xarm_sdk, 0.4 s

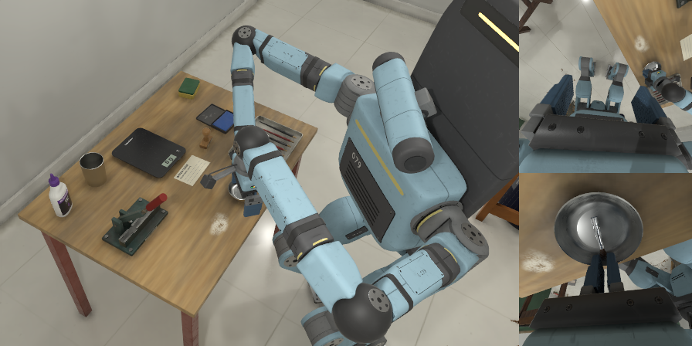R 395 -215 44, -9 20 -97, -91 -42 0, 9. L 510 41 379, 0 0 -100, 0 -100 0, 94. Camera 760 678 1238, -27 -61 -75, -95 30 10
right.set_servo_cartesian([395.1, -215.0, 43.9, -180.0, 13.0, -65.3])
right.set_gripper_position(81)
left.set_servo_cartesian([509.6, 40.5, 379.4, 180.0, 0.0, 0.1])
left.set_gripper_position(850)

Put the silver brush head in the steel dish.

right.set_servo_cartesian([395.3, -215.2, 44.1, -180.0, 13.0, -65.4])
right.set_gripper_position(216)
left.set_servo_cartesian([509.8, 40.3, 379.3, 180.0, 0.0, 0.1])
